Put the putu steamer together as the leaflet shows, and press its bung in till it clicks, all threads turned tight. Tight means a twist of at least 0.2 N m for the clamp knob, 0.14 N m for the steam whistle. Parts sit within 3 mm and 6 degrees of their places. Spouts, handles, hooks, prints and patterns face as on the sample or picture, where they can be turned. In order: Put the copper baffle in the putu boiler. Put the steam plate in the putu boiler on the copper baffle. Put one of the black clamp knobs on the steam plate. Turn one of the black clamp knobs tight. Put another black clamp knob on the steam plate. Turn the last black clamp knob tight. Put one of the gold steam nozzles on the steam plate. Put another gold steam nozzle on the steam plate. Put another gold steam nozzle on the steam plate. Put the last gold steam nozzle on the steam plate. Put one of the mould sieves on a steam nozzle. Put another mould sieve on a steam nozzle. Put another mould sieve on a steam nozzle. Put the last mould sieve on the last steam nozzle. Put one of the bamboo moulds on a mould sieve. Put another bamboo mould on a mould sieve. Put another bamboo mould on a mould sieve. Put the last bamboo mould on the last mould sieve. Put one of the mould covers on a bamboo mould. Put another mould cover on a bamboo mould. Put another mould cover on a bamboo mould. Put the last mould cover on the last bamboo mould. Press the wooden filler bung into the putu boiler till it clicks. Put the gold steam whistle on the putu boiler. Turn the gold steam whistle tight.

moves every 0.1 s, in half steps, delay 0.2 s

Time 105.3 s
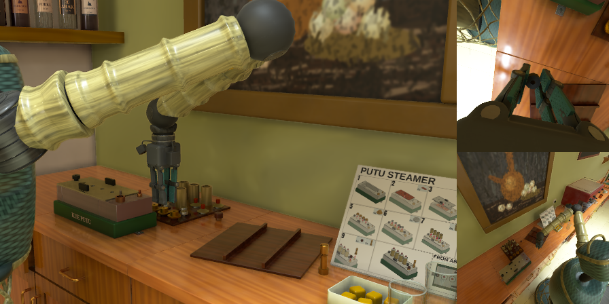C510 R455591583501600499568500574022e517485490

R428480586e468482607
R431478585e463482604
R431478585e460484599
R431478585e457488596
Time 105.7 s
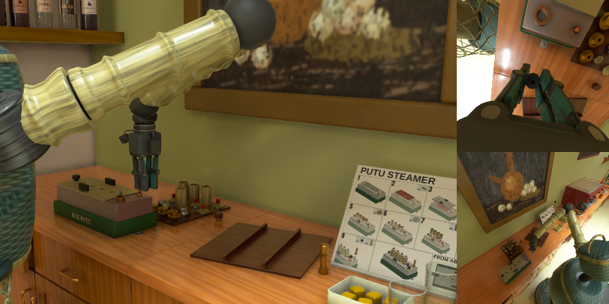C510 R439586601501600499568500574022e510479515

R431480585e453492593
R434480581e454494585
R438484574e456498577
R453498556e467504559
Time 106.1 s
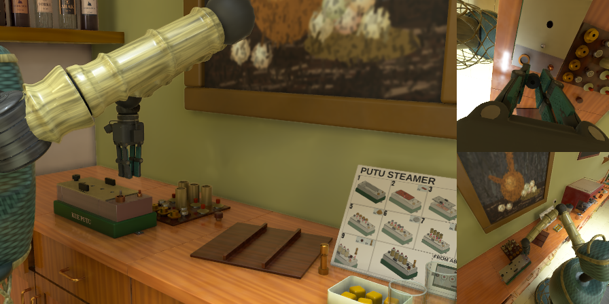C510 R424582619501600499567500574022e500476536

R474512534
R490518514
R498520501
R501516498
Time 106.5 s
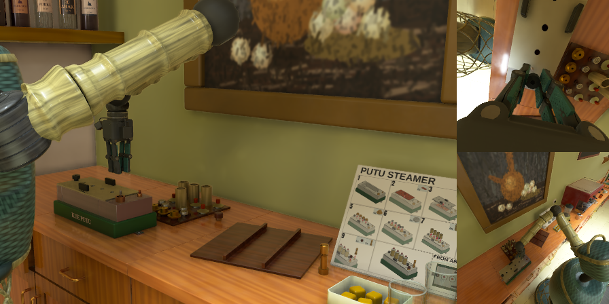C510 R415582630501600500567500574022e492476550

R500512500
R500508500
R500506500
hold
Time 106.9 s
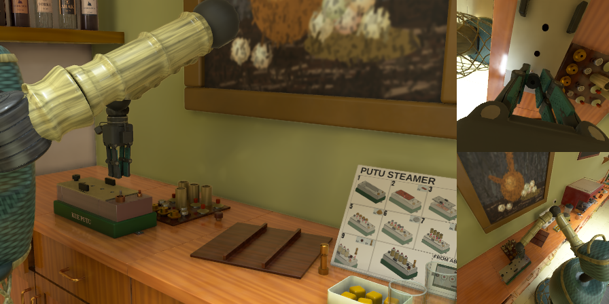C510 R415585630500600500567500574022e492478552

hold
hold
R501510498
R503522497e505516504
R505530495e507520504
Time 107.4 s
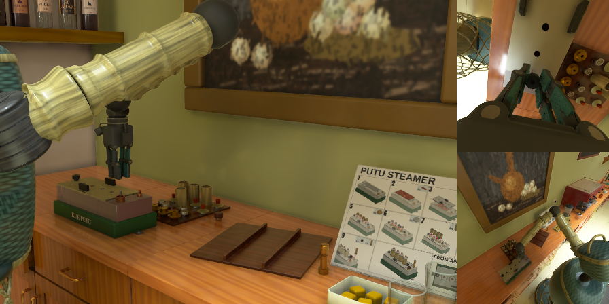C510 R415586630500600500567500574022e492478552

R505532495e505518505
R503526497
R500520500
R499516502
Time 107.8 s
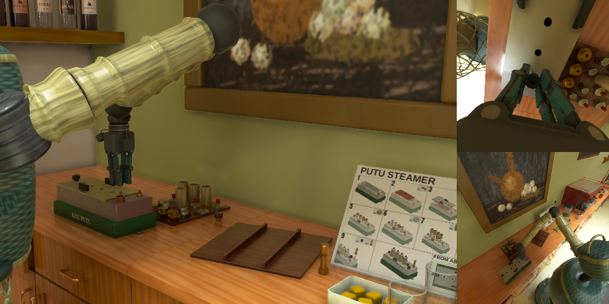C510 R416592629500600500567500574022e493482553

R498514499
R498514499
R498518499
R498520499
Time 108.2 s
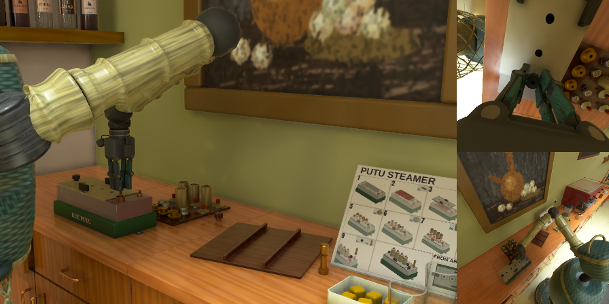C510 R416595629500600500567500574022e493483554

hold
hold
R501512498
R499506498
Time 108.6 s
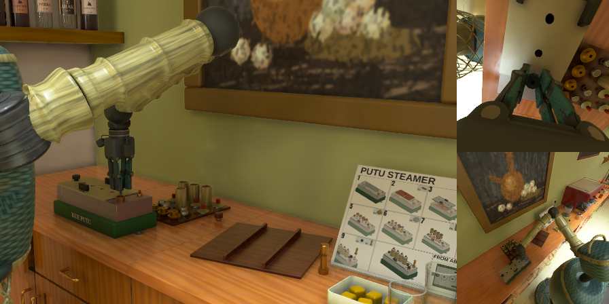C510 R416595629501600500568499574022e492483554

R499500498e502504501
R499494498e502502499
R498492499
hold
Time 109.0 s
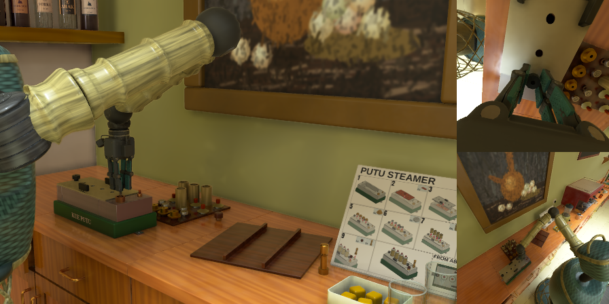C510 R416595629500600500567500574022e492483554

hold
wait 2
R498500501
R498504501
R498508499
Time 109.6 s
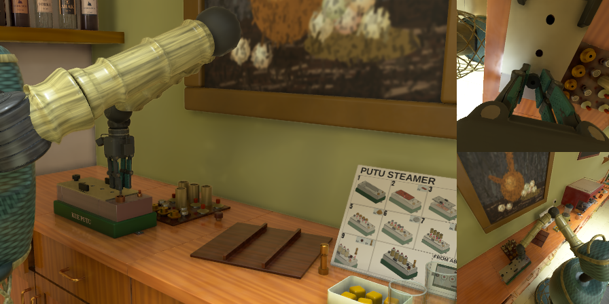C510 R416594629500600500567500574022e493483554

R500510500
R500510500
R500512500
R500510500
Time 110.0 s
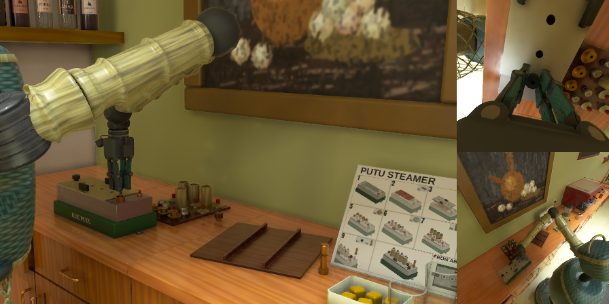C510 R416595629500600500567500574022e492483554

hold
hold
hold
R498500499500520500500e498498501
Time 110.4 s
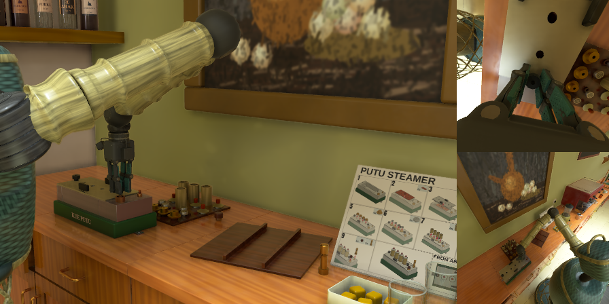C510 R416597629500600500567500574022e492484555

R498500499500542500500
R498500499500564500500e489482503
R498500501500582500500
R498500501500590500500e480472505
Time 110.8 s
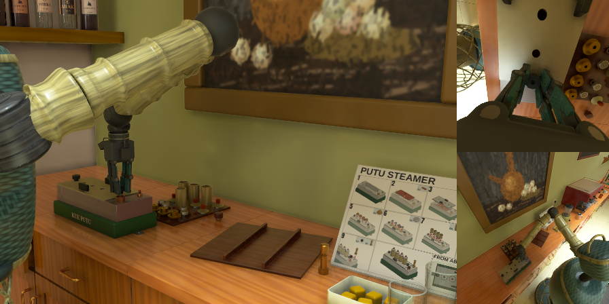C510 R416598629500600500582499558022e491483555

R498500501500592500500
R498500501500594500500e478470506
R498500501498592499500
R498500501500592500500e473468507
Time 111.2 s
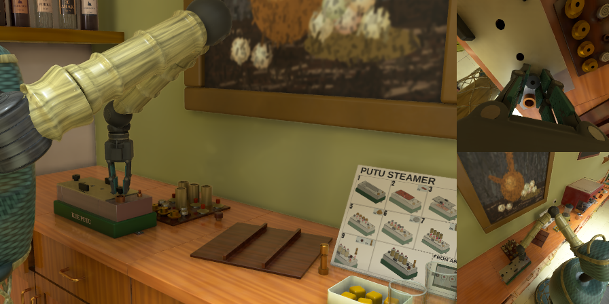C510 R416598629501600500600499494022e487476556

R498500501500592500500
R498500501500592500500e467464507
R498500501500590500500
R498502501500572500500e469470508
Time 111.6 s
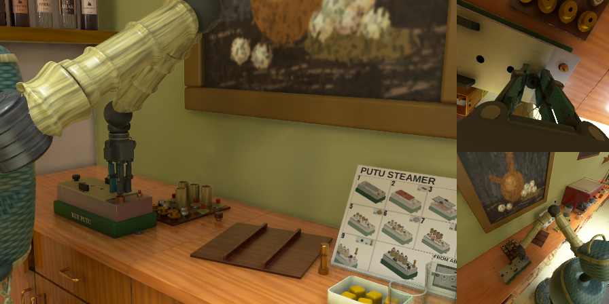C510 R416598629500600500578500438022e481469557

R498502501500552500500
R498502501500528500500
hold
hold
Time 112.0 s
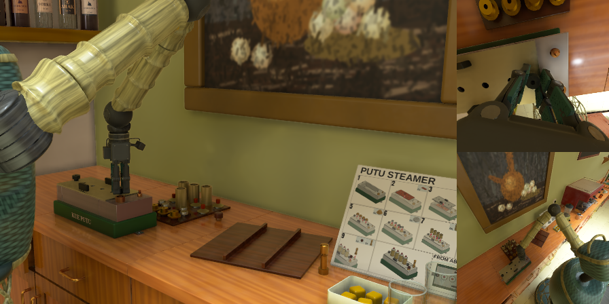C510 R416598629500600500534500406022e475462558

R500500500500500500500
hold
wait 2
R498500501500478500514
R498500501500452500500e521524498
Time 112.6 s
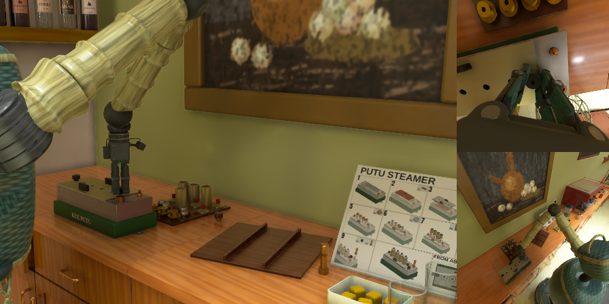C510 R416598629500600500530500405022e474462558

R498502501500426500500
R500502500500408500500e539542494
R500500500500398500500e541546493
R500500500500398500500e538544492
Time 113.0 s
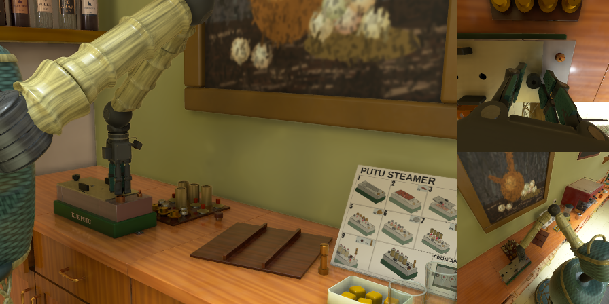C510 R415598629500600500559500419036e478466558

R500500500500398500500e533540493
R500500500500396500500e529538493
R500500500500398500500e526536495
R500500500500398500500
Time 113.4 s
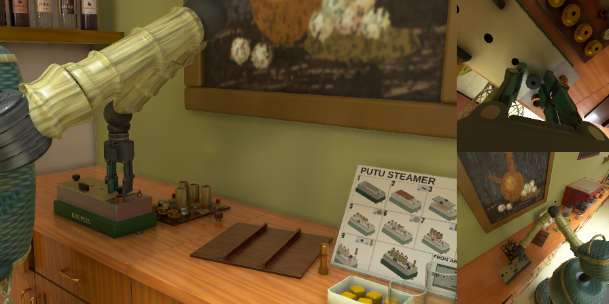C510 R416598629500600500599500483036e486475556

R498500499500398500500e522532496
R498500499500396500500
R500502500500396500500e520534495
R500500500502398501500
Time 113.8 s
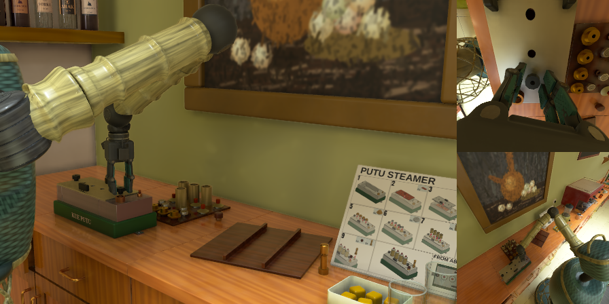C510 R416598629501600500582500557036e491482556

R500500500499398502500e518532495
R500498500500398500500
R500502500500396500500e513528497
R498500499500396500500
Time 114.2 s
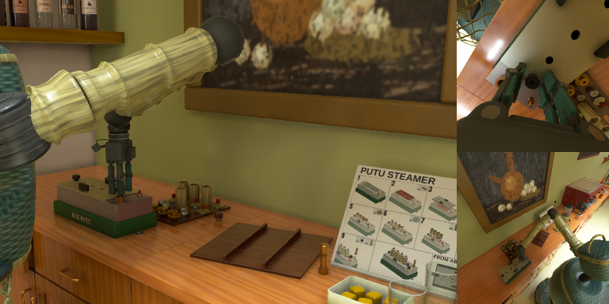C510 R416598629500600500518500598036e495489554

R498500499500398500500e511528499
R500500500502398501500
R500500500501396502500e512524495
R500500500500396500500e509522498
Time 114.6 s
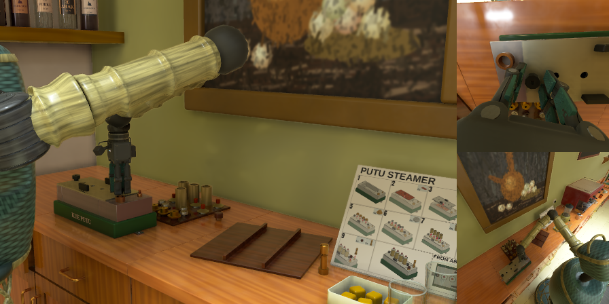C510 R416598629501600500444501583036e498494554

R500500500500398500500e506522500
R499500502500398500500e506522500
R500500500500396500500
R500500500500400500500e507516498
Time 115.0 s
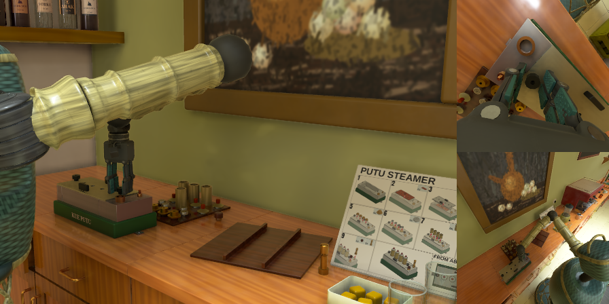C510 R416598629500600500402500519036e500499553

R498498499500420500500
R498500499500446500482
R500500500500490500500e502504499
R500500500500534500500e500502500
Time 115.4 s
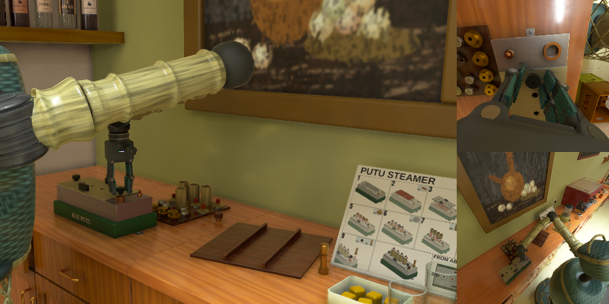C510 R416598629501600500413500451036e501502553

R500500500500570500500
R500500500500594500500e493484502
R498500499500602500494e496486501
R498500499500602500500e493484502
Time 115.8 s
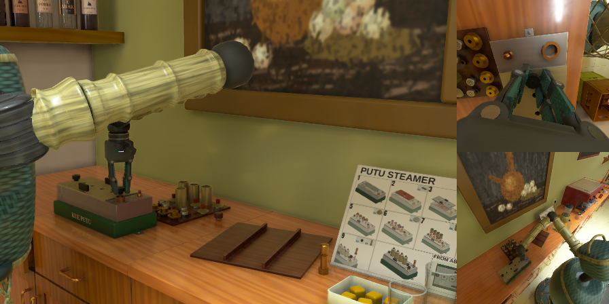C510 R416598629501600500406500467023e501501553

R498500499500602500500e491482504
R498500499500604500500e491484504
R498500501500604500500
R498500501500604500500e488478505
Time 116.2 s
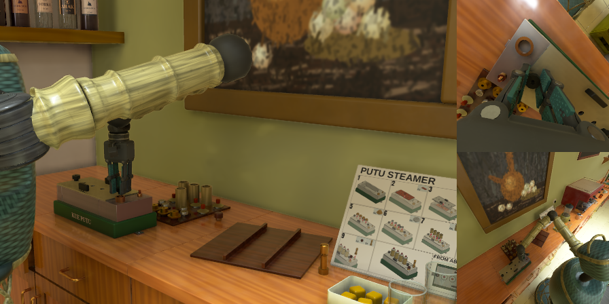C510 R416598629500600500409500542023e499498553

R498500501500602500500
R498500501500602500500e489478503
R498500501498602499500e491480504
R498500501500604500500e488478505
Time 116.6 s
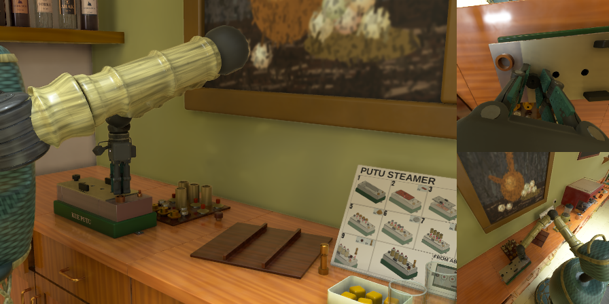C510 R416598629500600500466500594023e497493554

R498500501500602500500
R498500501500602500500e484472504
R498500501498604499500e484474504
R498500501498604499500e482472505
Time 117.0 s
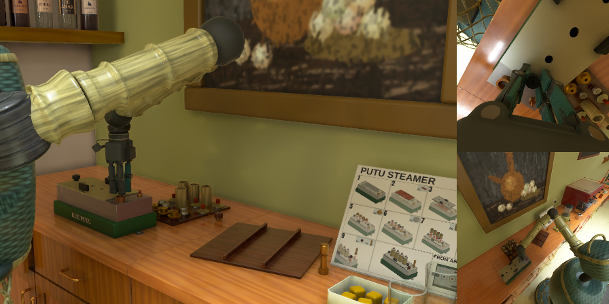C510 R416598629500600500541500591023e494487555

R498500501500602500500e480468505
R498500501500602500500e478466506
R498500501498604499500e475466508
R498500501498604499500e473464507
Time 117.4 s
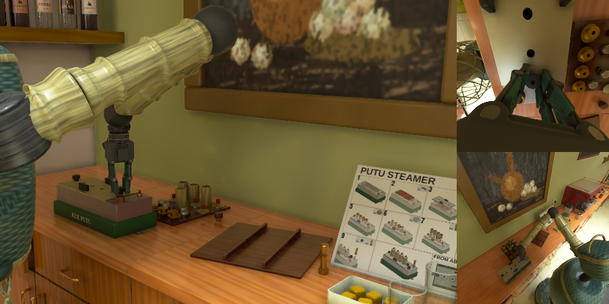C510 R416598629500600500589500545023e490481555

R498500501498602499500e469462508
R498500501500602500500e467460507
R498500501501602498500e464460509
R498500501498598499500
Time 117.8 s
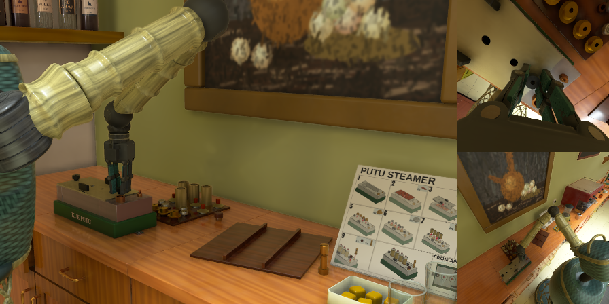C510 R416598629500600500592500460023e485473557

R498500501498582499500e464466509
R498500501498558499500
R498498501500532500500
hold
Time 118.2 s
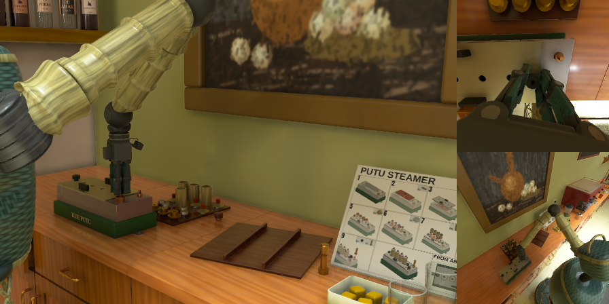C510 R416598629500600500543500410023e477465558

hold
R500500500500500500500
hold
hold
hold
